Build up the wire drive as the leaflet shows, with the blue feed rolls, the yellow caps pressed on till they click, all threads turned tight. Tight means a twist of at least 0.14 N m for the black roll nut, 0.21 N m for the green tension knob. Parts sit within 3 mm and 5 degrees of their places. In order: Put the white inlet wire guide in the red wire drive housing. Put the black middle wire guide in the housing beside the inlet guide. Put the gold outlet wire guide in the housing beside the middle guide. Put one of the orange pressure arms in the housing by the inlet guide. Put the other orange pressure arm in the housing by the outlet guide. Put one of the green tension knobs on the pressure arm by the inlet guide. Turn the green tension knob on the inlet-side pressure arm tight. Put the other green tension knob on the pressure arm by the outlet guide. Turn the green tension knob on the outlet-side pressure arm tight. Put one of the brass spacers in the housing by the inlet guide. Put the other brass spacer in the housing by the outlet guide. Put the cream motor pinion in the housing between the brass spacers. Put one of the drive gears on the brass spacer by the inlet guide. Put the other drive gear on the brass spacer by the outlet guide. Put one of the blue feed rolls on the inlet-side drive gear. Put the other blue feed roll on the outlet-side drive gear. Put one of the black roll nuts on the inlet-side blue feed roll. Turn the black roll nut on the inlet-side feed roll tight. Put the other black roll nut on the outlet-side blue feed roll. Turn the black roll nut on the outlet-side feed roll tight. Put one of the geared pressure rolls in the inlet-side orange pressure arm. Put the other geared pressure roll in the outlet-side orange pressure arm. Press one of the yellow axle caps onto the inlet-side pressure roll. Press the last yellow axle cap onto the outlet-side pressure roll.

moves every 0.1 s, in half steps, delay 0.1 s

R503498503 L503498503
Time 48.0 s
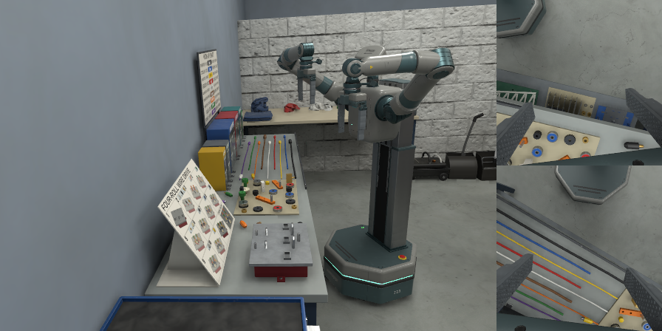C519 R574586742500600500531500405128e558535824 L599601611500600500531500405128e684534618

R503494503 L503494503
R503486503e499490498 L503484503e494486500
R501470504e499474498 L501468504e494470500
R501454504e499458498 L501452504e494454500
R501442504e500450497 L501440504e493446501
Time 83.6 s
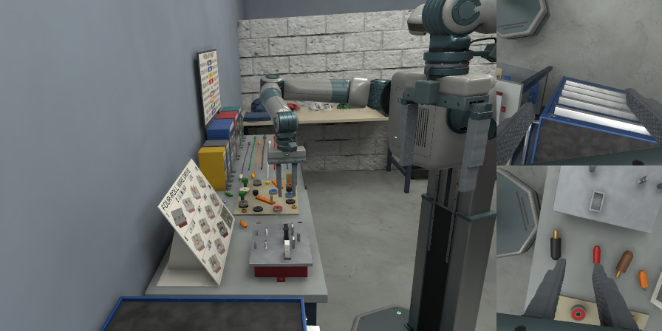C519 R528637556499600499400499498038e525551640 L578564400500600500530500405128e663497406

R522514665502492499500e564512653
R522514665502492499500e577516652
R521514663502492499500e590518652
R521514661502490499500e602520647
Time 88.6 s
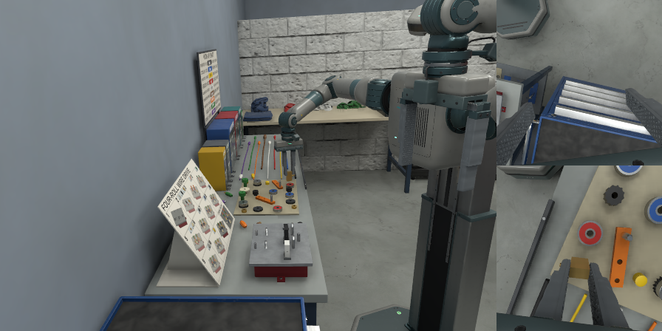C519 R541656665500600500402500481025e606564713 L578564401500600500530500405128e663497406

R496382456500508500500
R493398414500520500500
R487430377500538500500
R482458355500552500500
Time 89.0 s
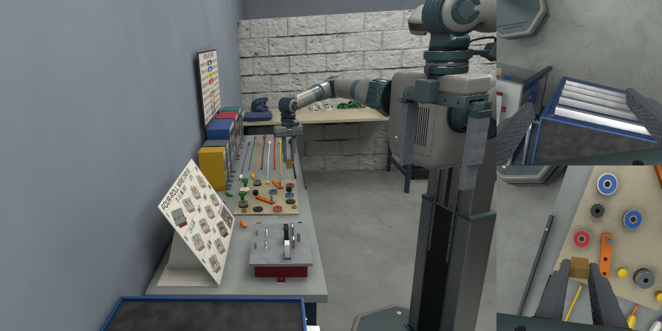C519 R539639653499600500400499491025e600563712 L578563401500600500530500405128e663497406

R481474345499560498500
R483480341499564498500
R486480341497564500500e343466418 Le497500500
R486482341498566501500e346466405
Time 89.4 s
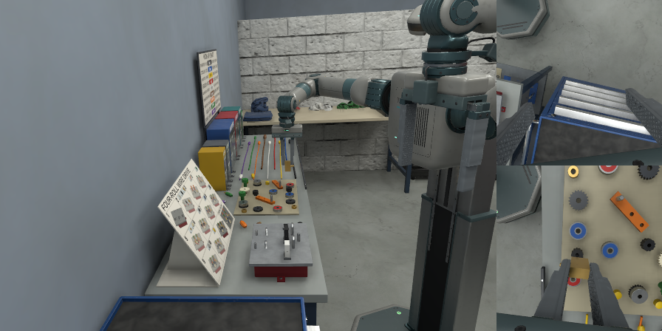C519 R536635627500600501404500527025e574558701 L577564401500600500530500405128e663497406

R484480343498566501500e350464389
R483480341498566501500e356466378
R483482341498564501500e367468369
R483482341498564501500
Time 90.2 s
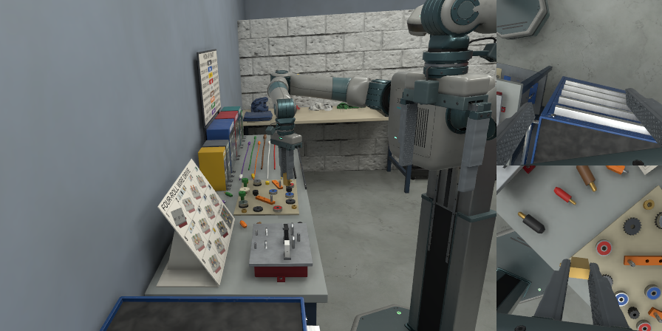C519 R529630573500600500449500586025e532548656 L578564400500600500530500405128e663497406

R481482342498566501500e441480338
R483482341498566501500e453484343
R481482342498564501500
R484486348498560501500
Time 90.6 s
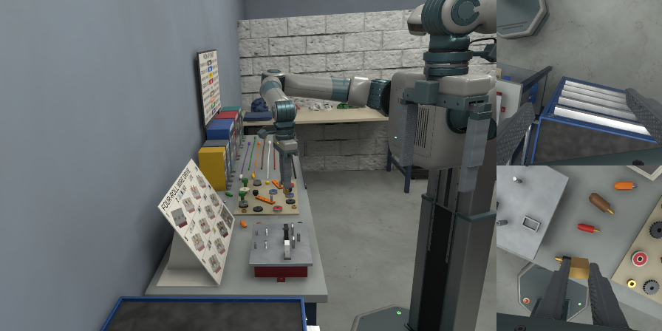C519 R525627545500600501486499599025e523545629 L578564400500600500530500405128e663497406

R486512370498546501500
R490544398498530501500
R493570440
R496576474
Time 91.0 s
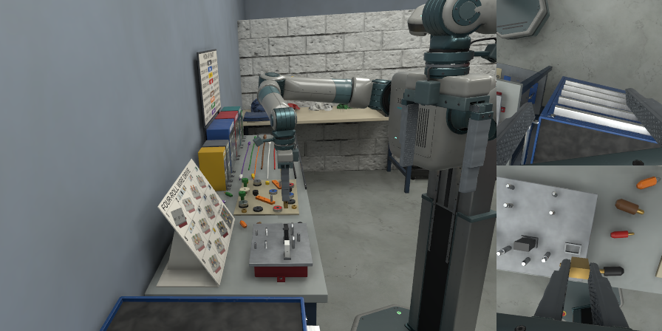C519 R523632525501600501507499600025e520549609 L578564400500600500530500405128e663497406

R499564498
R500546506
R502526506
hold
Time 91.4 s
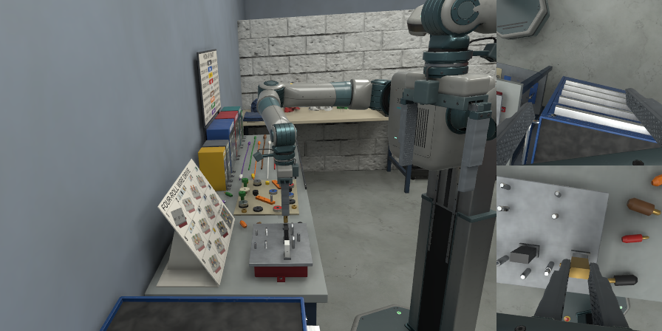C519 R523642525500600500508500600025e520555608 L578564401500600500530500405128e663497406

hold
hold
hold
hold
hold
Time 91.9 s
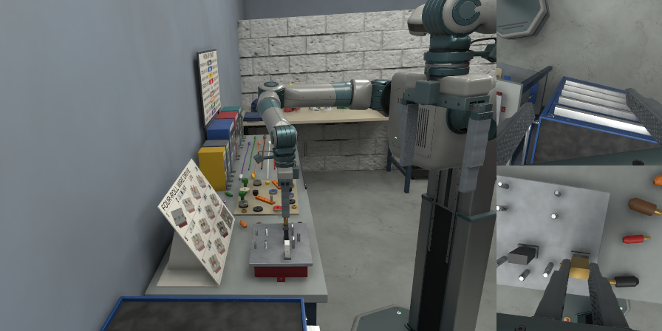C519 R523642525500600500508500600025e520555608 L578564400500600500530500405128e663497406

hold
R501496504
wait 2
R501500504
R501506504
R501510504
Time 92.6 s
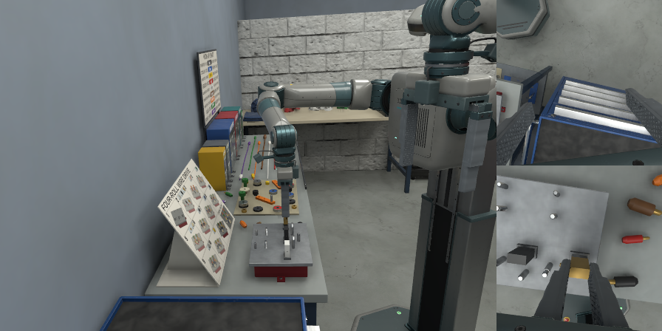C519 R523642525500600500508500600025e520555608 L578564400500600500530500405128e663497406

R501512502e500504497
R501512502 Le492498499
R501510502
R501510502
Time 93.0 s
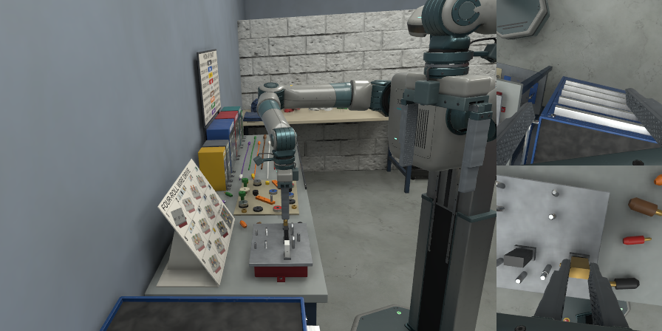C519 R523645525500600500508500600025e520555608 L578564400500600500530500405128e663497406

R503512503
hold
R500502503
hold
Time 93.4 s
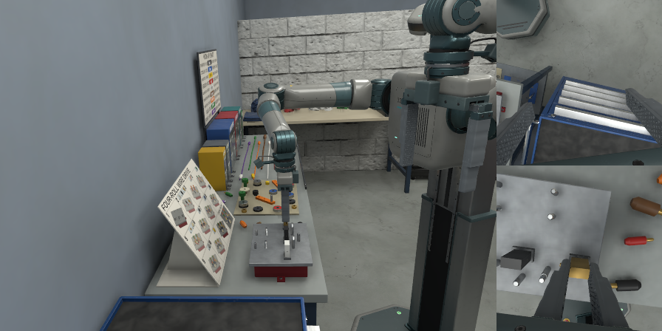C519 R523647525500600500508500600025e520556607 L578564400500600500530500405128e663497406

hold
R503500503500500500510
hold
hold
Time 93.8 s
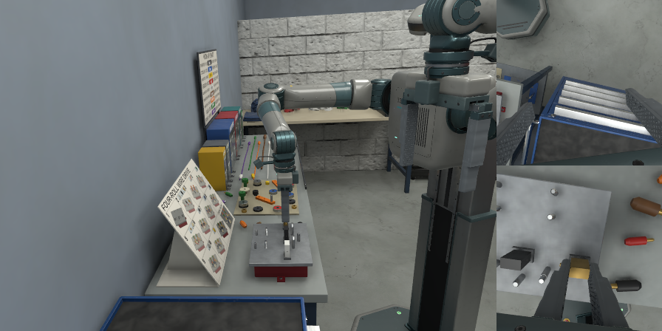C519 R523647525500600500508500600035e520556607 L578564400500600500530500405128e663497406

hold
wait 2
R501476502
R501452507
R496428529498506501500
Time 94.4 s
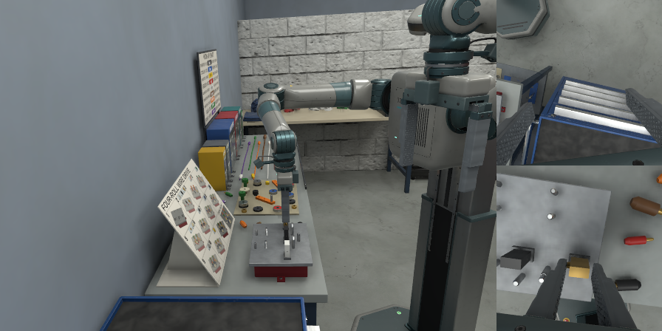C519 R523644525500600500508500600035e520555608 L578564400500600500530500405128e663497406

R491424560500512500500
R483452601500524500500
R479488633500532500500
R475518653500538500500
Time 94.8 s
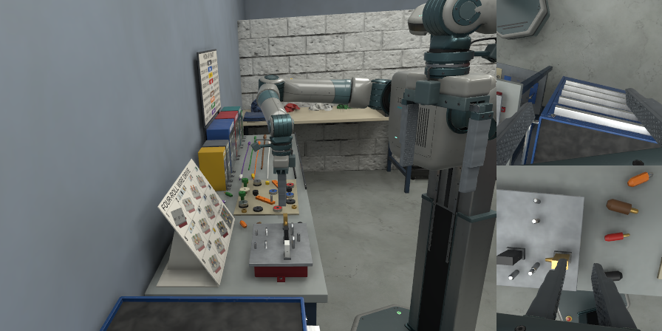C519 R520635539500600500519500598035e521550623 L578564400500600500530500405128e663497406

R473528660500540500500
R473530660502542499500e540516639
R476528657502542499500e549512637
R476528657502542499500e556514634
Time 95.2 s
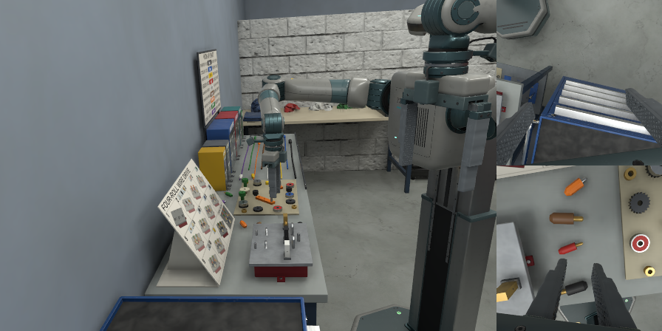C519 R516640566500600500542500591035e528552648 L578564400500600500530500405128e663497406

R475528658500542500500e562518626
R475530658502542499500
R473534657501542502500
R476536647501536502500
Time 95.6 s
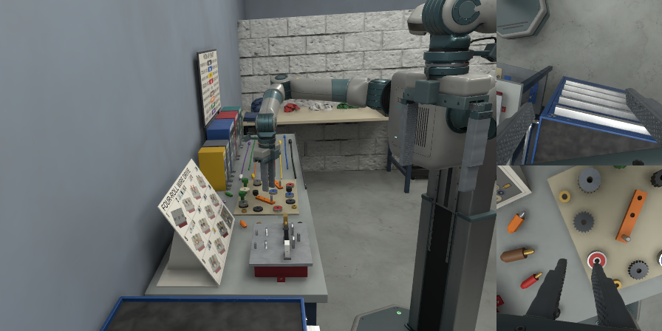C519 R511646592500600499563500578035e539556670 L578564401500600500530500405128e663497406

R478540634501526502500
R483540612500516500500
R487540590e536512543
R492532565
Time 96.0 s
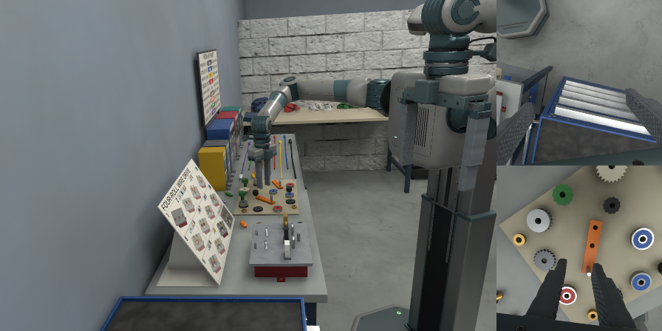C519 R507653613500600499572500569035e550559682 L578564401500600500530500405128e663497406

R494522542
R498512523
hold
R501500504
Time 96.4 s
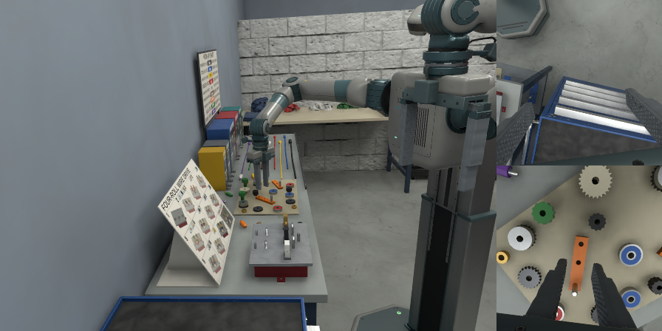C519 R506656618500600499572500569035e552560685 L578564401500600500530500405128e663497406

hold
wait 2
R502498499
R502498496
hold
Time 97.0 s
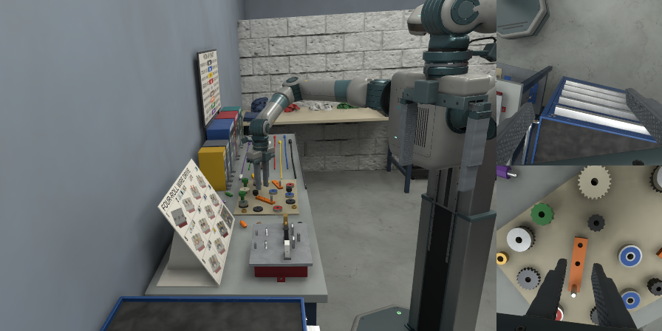C519 R506656618500600499572500569035e552560685 L578564401500600500530500405128e663497406

hold
hold
hold
R502520499
R503542497
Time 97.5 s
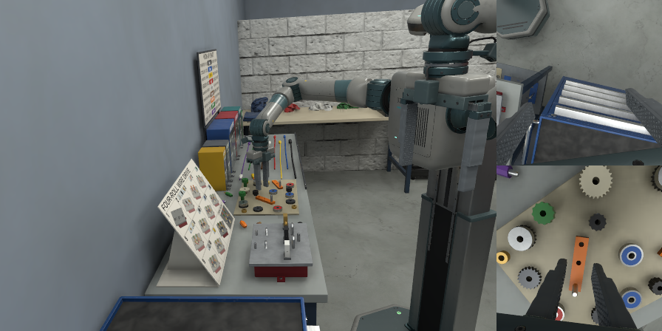C519 R506657618500600499572500569035e552560684 L578564401500600500530500405128e663497406

R504560499
R504566499
R503556500
R501542502
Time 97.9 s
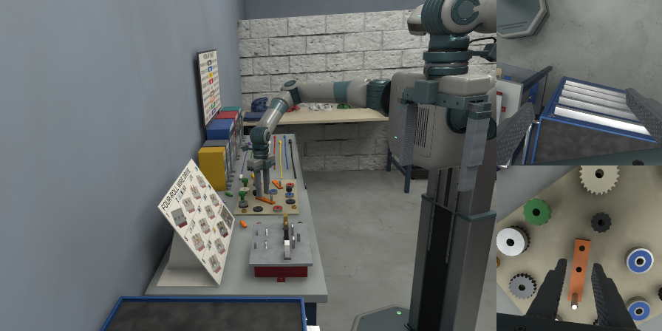C519 R507667617500600500572500569035e550565682 L578564401500600500530500405128e663497406

R503524500
hold
hold
hold
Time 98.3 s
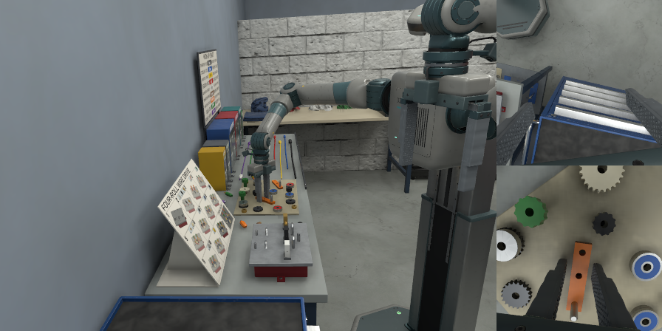C519 R507670617500600500572500569035e549566682 L578564401500600500530500405128e663497406

hold
R501498502500500500465
hold
hold
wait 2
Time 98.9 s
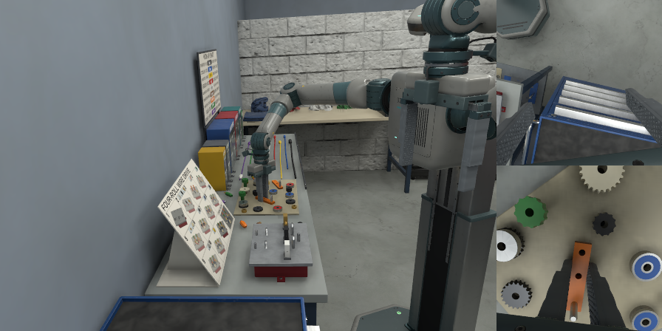C519 R507670617500600500572500569021e549566682 L578564401500600500530500405128e663497406

hold
R503476500
R503452500
R502416499e508464509 Le494500500
R502392493500498500500
R500386463500496500500
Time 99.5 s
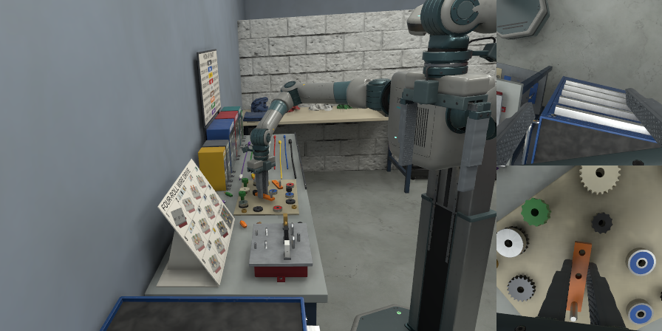C519 R506662617500600499572501569021e551561684 L578564401500600500530500405128e663497406

R501396428502492499500
R499424391502486499500
R498452365502478499500e422476406
R498472352500474500500e415482385
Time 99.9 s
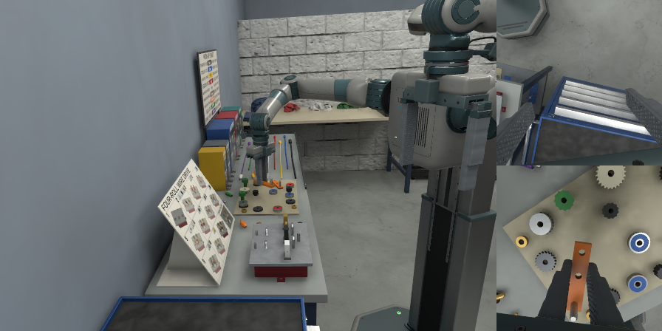C519 R506646605500600500568500573021e543556675 L578563401500600500530500405128e663497406

R496478348500472500500e419484377
R499478348498472501500e426488374
R498480349498472501500e434490370
R498480349498472501500e441492366
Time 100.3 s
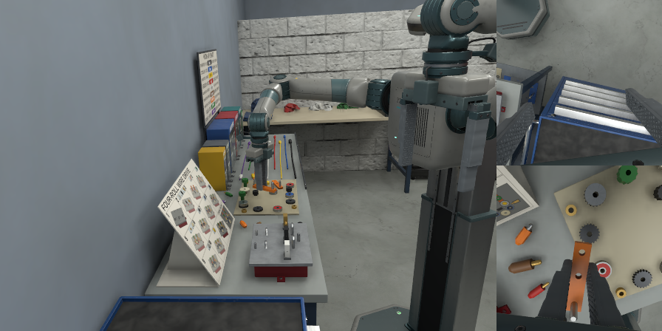C519 R505642579500600501556499583021e530553654 L578564400500600500530500405128e663497406

R498480349498472501500e448496363
R499480348497472500500e457494360
R498480349498472501500
R498482349498472501500
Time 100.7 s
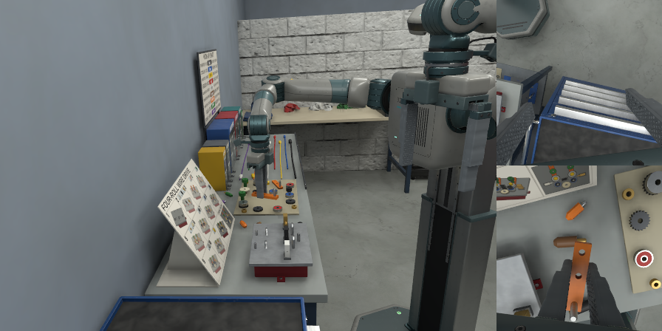C519 R504639553500600500541499591021e522552631 L578564400500600500530500405128e663497406

R498480349498472501500
R499480351498472501500
R498480352498472501500
R496480351498472501500
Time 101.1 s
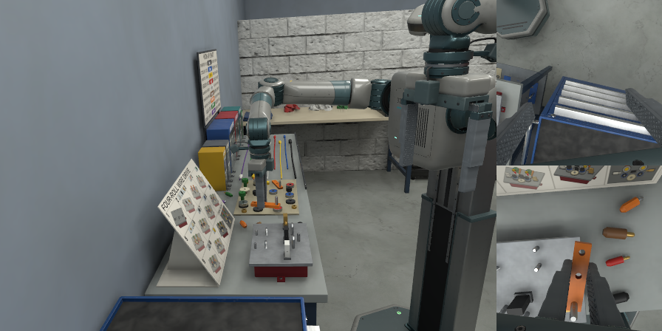C519 R504636527500600501525499597021e520552606 L578564400500600500530500405128e663497406

R496482354498472501500
R498496365498478501500
R499516385498484501500
R499540425
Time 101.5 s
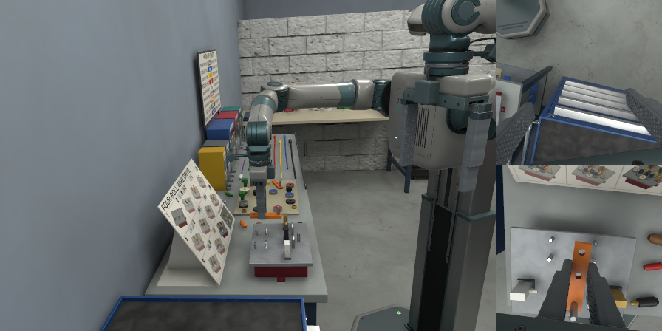C519 R503634502501600501510499599021e523554581 L578564400500600500530500405128e663497406

R499556462
R498554491
R500542503
R501522504
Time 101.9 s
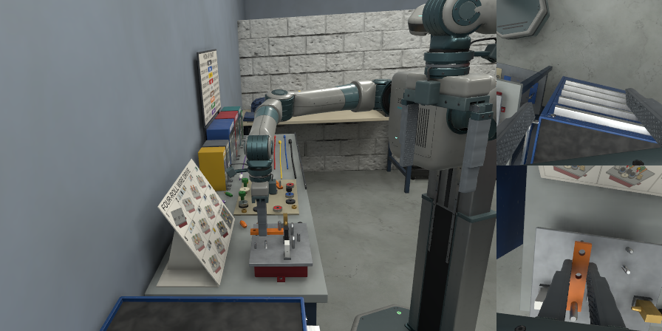C519 R503643494500600501508499600021e525560576 L578564400500600500530500405128e663497406

hold
hold
hold
hold
